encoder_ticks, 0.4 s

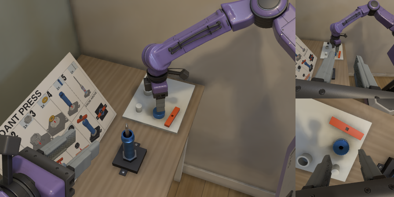R joints 116 33 43 88 -43 -76 22, 550 -228 99, -4 -3 -100, -62 79 0, 57. L joints 158 50 20 94 45 -86 112, 495 197 441, 0 -95 -31, -100 0 0, 42. Torso joints 770. Base. Camera 256 383 871, 32 -58 -74, -88 -48 -1
3365,2427,2540,3045,1561,1184,2298,57,3849,2620,2276,3113,2561,1065,3323,42,770,0,0,2048

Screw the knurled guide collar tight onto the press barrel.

3358,2449,2518,3062,1521,1256,2329,57,3850,2620,2276,3114,2561,1066,3323,42,770,0,0,2048
